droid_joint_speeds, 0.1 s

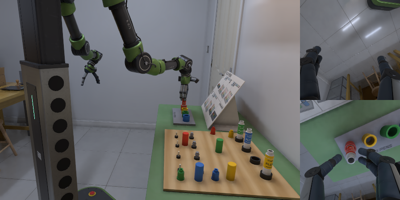R joints 3 18 76 18 -59 150, 641 -222 101, -1 -1 -100, -93 -38 2, 38, tips 0 -28 145, 12 27 147, -12 27 147. L joints 41 32 53 -28 -115 -46, 442 593 98, 0 0 -100, -100 0 0, 126, tips 0 75 145, 12 -74 147, -12 -74 147. Torso joints 765. Base. Camera -451 -983 433, 69 68 -26, 70 -71 2

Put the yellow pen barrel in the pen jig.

[0.22, -0.16, 0.60, -0.07, -0.42, 0.15, 0.68, 0.000, 0.000, 0.000, 0.000, 0.000, 0.000, 0.000, 0.000, 0.000, 0.00, 0.00, 0.01, 0.00, 0.00, 0.00, 0.00, 0.000, 0.000, 0.000, 0.000, 0.000, 0.000, 0.000, 0.000, 0.000, 0.000, 0.000, 0.000, 0.00]
